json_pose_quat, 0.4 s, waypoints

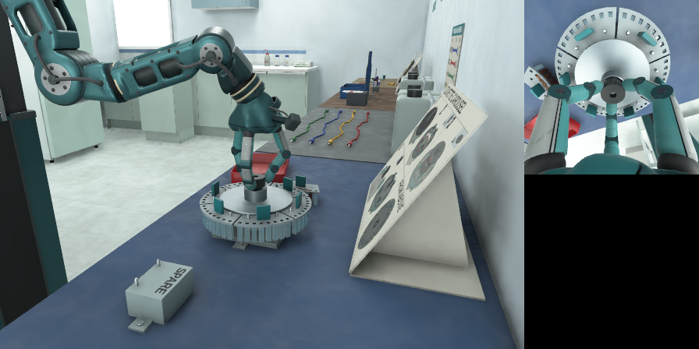R 472 179 107, -1 0 -100, -76 -65 0, 32, tips 0 -23 150, 23 13 152, -20 12 153. Camera 797 -429 350, -43 84 -33, 89 45 0
{"arm": {"position": [0.472, 0.179, 0.107], "rotation": [0.001, 0.908, -0.418, -0.003], "gripper": 0.032, "thumb": [0.000, -0.023, 0.150], "index": [0.023, 0.013, 0.152], "middle": [-0.020, 0.012, 0.153]}}

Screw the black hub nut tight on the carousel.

{"arm": {"position": [0.471, 0.177, 0.108], "rotation": [0.002, 0.958, -0.285, 0.001], "gripper": 0.041, "thumb": [0.000, -0.030, 0.150], "index": [0.028, 0.016, 0.152], "middle": [-0.026, 0.015, 0.153]}}
